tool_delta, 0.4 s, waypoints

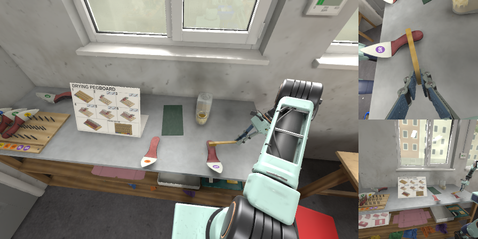R 344 713 463, -59 78 -19, -2 21 98, 13. Base. Head 6 49. Camera 764, 0 75 66, 100 0 0

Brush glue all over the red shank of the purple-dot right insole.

R498507503504499502497 B500500500 E499500
